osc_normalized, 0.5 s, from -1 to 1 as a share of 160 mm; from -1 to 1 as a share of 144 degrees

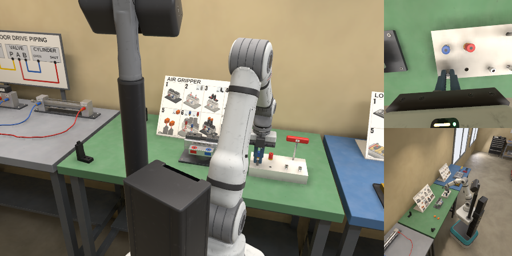R 500 92 65, 0 -1 -100, 39 -92 1, 9. Base. Camera -468 -286 678, 73 53 -43, 59 -80 2

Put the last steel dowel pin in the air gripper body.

[-0.075, 0.386, 0.403, 0.000, 0.000, 0.000, 1.00, 0.000, 0.000, 0.000]
